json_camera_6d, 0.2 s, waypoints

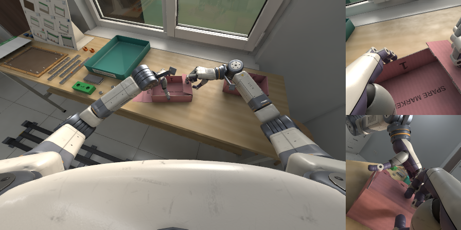R 87 -156 625, -64 39 66, -77 -31 -56, 17, tips 17 24 107, 17 69 108, 6 44 74, -10 40 66, -21 39 60. L -21 -152 633, 37 40 84, 3 89 -45, 96, tips 17 36 107, 21 -125 111, 4 -129 109, -13 -129 106, -29 -119 90. Base. Head 0 60. Camera 516, 0 -50 -87
{"right": {"position": [0.087, -0.156, 0.625], "rotation": [0.018, 0.867, -0.499, -0.769, -0.306, -0.561], "gripper": 0.017, "thumb": [0.017, 0.024, 0.107], "index": [0.017, 0.069, 0.108], "middle": [0.006, 0.044, 0.074], "ring": [-0.010, 0.040, 0.066], "little": [-0.021, 0.039, 0.060]}, "left": {"position": [-0.021, -0.152, 0.633], "rotation": [0.928, -0.194, -0.319, 0.034, 0.895, -0.446], "gripper": 0.096, "thumb": [0.017, 0.036, 0.107], "index": [0.021, -0.125, 0.111], "middle": [0.004, -0.129, 0.109], "ring": [-0.013, -0.129, 0.106], "little": [-0.029, -0.119, 0.090]}, "base": [0.000, 0.000, 0.000], "head": [0.000, 1.050]}

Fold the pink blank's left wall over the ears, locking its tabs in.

{"right": {"position": [0.082, -0.150, 0.635], "rotation": [0.018, 0.865, -0.501, -0.864, -0.238, -0.443], "gripper": 0.017, "thumb": [0.017, 0.024, 0.107], "index": [0.016, 0.070, 0.108], "middle": [0.006, 0.044, 0.075], "ring": [-0.010, 0.040, 0.067], "little": [-0.021, 0.039, 0.060]}, "left": {"position": [-0.021, -0.151, 0.639], "rotation": [0.928, -0.195, -0.318, 0.037, 0.896, -0.443], "gripper": 0.096, "thumb": [0.015, 0.030, 0.111], "index": [0.021, -0.123, 0.112], "middle": [0.004, -0.128, 0.109], "ring": [-0.012, -0.129, 0.106], "little": [-0.029, -0.119, 0.090]}, "base": [0.000, 0.000, 0.000], "head": [-0.001, 1.050]}
